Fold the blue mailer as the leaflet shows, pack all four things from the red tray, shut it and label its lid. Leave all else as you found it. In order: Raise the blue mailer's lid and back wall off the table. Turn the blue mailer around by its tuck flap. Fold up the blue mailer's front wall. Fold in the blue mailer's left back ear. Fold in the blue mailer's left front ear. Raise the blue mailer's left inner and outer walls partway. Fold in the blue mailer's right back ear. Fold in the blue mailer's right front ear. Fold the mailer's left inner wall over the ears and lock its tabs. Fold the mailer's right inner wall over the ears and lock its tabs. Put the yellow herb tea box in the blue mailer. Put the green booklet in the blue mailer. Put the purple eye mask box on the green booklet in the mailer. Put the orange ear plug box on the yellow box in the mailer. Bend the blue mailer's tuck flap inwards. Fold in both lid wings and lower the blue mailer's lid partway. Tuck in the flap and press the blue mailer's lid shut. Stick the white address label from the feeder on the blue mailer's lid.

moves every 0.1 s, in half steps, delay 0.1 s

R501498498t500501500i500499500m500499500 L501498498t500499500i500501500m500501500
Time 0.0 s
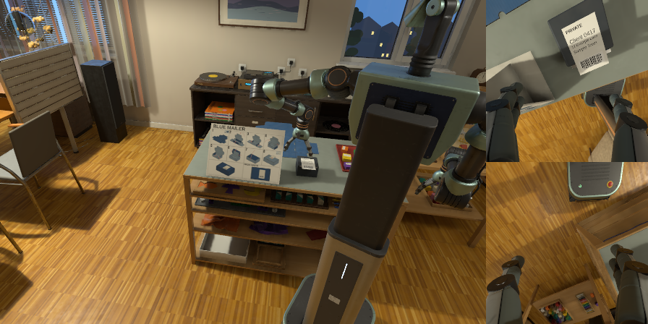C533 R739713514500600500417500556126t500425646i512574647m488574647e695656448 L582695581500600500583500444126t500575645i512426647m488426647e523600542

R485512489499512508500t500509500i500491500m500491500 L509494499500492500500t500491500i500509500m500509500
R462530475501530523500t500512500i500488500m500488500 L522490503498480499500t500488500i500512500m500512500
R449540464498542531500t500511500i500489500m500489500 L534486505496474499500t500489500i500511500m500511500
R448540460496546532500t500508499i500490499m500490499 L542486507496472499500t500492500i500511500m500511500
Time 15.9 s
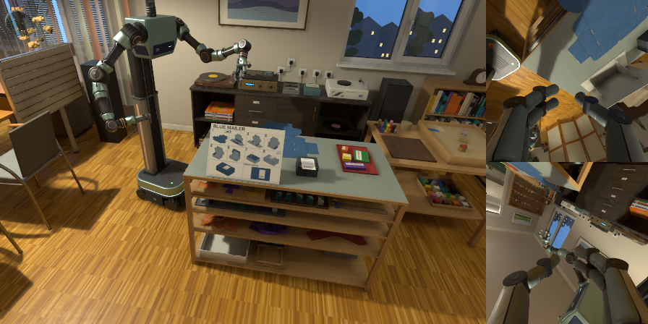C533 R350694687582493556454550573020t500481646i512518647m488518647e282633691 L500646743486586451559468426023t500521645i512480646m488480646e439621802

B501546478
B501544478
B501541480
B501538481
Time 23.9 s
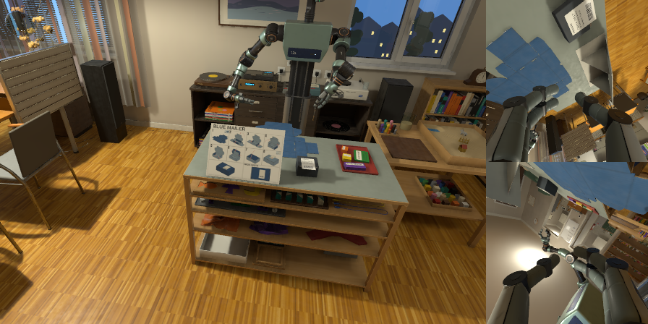C533 R522695764574493433561550562020t500481646i512518647m488518647e514633832 L611647631449586503442468425023t500521645i512480646m488480646e657621703

R501524503e499528502 L501524503e499528497
R501534503e499536504 L501534503e499536497
R502542501e501544498 L504542501e500540500
R504552501e505552491 L504552501e501544503
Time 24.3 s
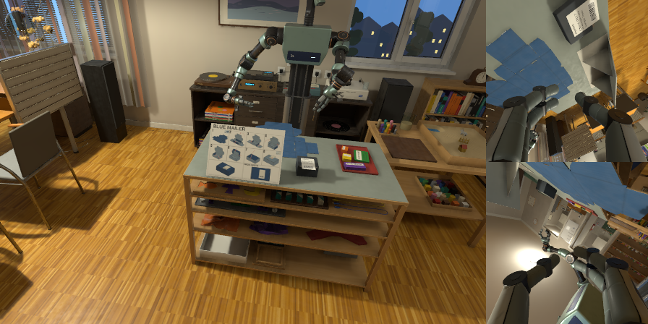C533 R522701764574493433561550562020t500481646i512518647m488518647e513638832 L611653631449586503442468425023t500521645i512480646m488480646e657627703

R504550501e505550491 L503550503e499544502
R502544501e501546496 L503544503e500542500
R501540503e498542499 L501538503e501540498
R501538503e500540500 L501538503e501538498
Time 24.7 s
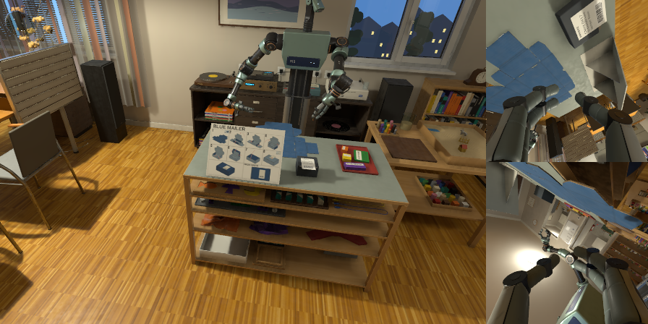C533 R522712764574493433561550562020t500481646i512518647m488518647e514649831 L611664631449586503442468425023t500521645i512480646m488480646e657636704

R501538503e500540500 L501538503e501538498
R502538501e500540500 L504538501e501538498
R502538501e499540502 L504538501e501540498
R502538501e499540502 L504538501e501540498
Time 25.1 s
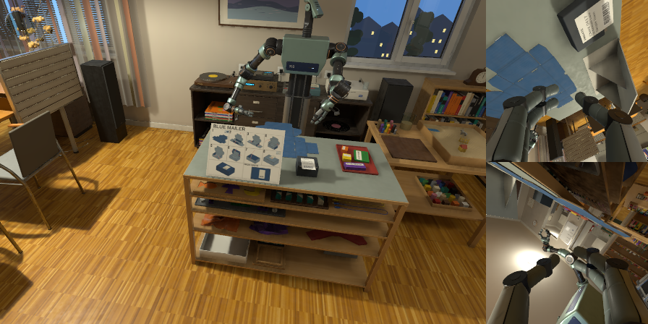C533 R522721764574493433561550562020t500481646i512518647m488518647e514658831 L611672631449586503442468425023t500521645i512480646m488480646e657645704

R501540503e500542500 L501540503e500540500
R501540503e501544498 L501542503e500542500
R502538501e500542500 L501540503e500540500
R502538501e499540502 L504536501e501538498
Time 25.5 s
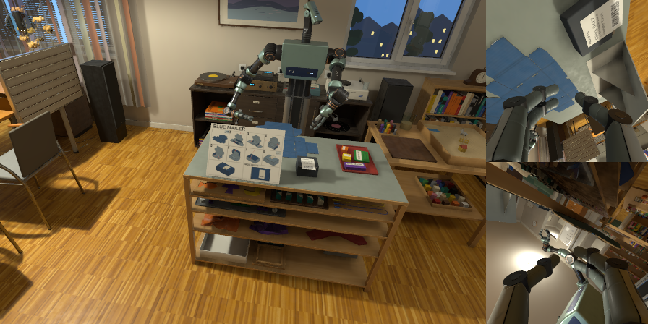C533 R522730764574493433561550562020t500481646i512518647m488518647e514667831 L611682631449586503442468425023t500521645i512480646m488480646e657654704

R502540501e499542502 L504538501e501540498
R502540501e500542500 L503540503e500542500
R502538501e500540500 L501538503e500540500
R501538503e500542500 L501540503e498540499
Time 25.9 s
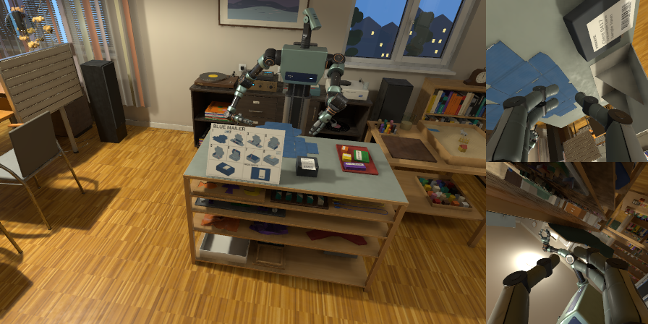C533 R522740764574493433561550562020t500481646i512518647m488518647e514678831 L611692631449586503442468425023t500521645i512480646m488480646e657666704

R501534503e497536503 L502534501e499536497
R502524501e494528511 L502524501e499532496
R502514501e496518507 L503512503e499522497
L503502503
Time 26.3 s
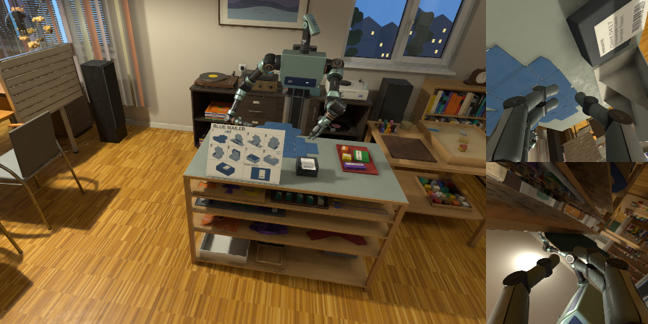C533 R522746764574493433561550562020t500481646i512518647m488518647e514683832 L611697631449586503442468425023t500521645i512480646m488480646e657671703

hold
hold
hold
L502500501
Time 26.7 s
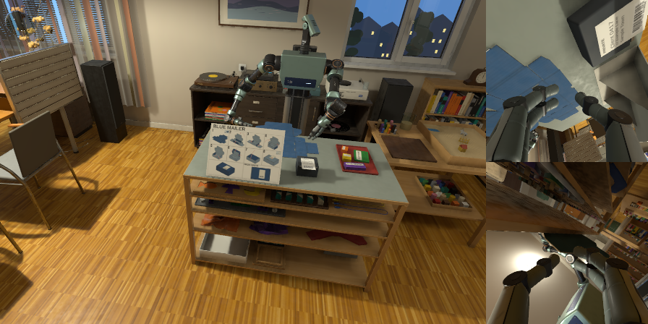C533 R522746764574493433561550562020t500481646i512518647m488518647e513684832 L611697632449586503442468425023t500521645i512480646m488480646e657673703

R505500497 L494510511505500504500
R511502485 L481532534514500515500
R516506476500498500500 L468554555522500522500
R518506472 L463562564527502526500
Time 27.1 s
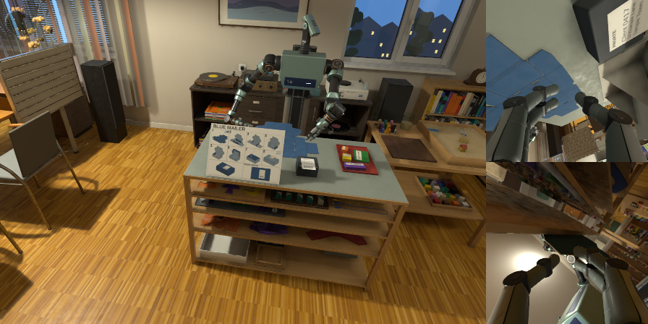C533 R524746762574493433561550562020t500481646i512518647m488518647e514685832 L608702636443582509444469423023t500521645i512480646m488480646e657675705

R516506471500498500500 L463560564527502528500
R516506471 L462562565527500528500
R516506471499498502500 L462562565527500526500
R518506472 L461560563527502526500
